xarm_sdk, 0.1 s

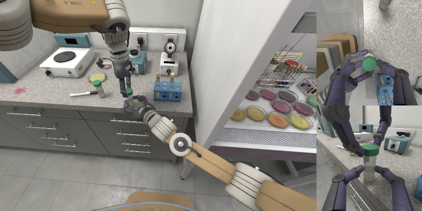R 495 162 40, 72 67 -21, 68 -73 0, 22, tips 0 -20 146, 0 19 146. L 498 168 96, 0 0 -100, 100 4 0, 29, tips 0 23 146, 0 -22 145. Camera 97 7 481, 65 5 -76, 8 -100 0
right.set_servo_cartesian([495.1, 162.4, 40.0, 179.8, -77.8, 43.1])
right.set_gripper_position(152)
right.move_thumb(0.0, -19.7, 146.4)
right.move_index(0.0, 19.4, 145.9)
left.set_servo_cartesian([498.1, 168.1, 95.7, 179.8, 0.0, 92.1])
left.set_gripper_position(194)
left.move_thumb(0.0, 23.4, 145.9)
left.move_index(0.0, -22.0, 145.4)

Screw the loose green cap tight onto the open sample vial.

right.set_servo_cartesian([495.1, 162.1, 39.7, 180.0, -77.8, 43.0])
right.set_gripper_position(53)
right.move_thumb(0.0, -7.1, 142.2)
right.move_index(0.0, 5.5, 140.8)
left.set_servo_cartesian([500.3, 168.9, 93.3, 179.7, -0.2, 65.3])
left.set_gripper_position(95)
left.move_thumb(0.0, 14.5, 143.1)
left.move_index(0.0, -8.0, 141.1)
